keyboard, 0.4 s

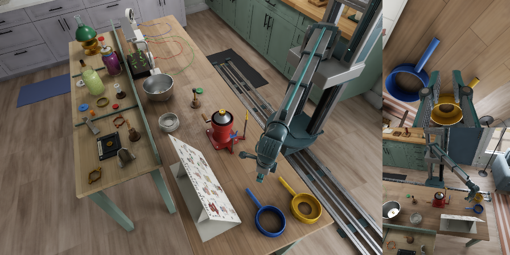R 220 930 461, 0 100 0, 43 0 90, 20. Camera 1071, -7 77 63, 100 9 0

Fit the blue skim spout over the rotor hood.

> d29 f39 s68 q12
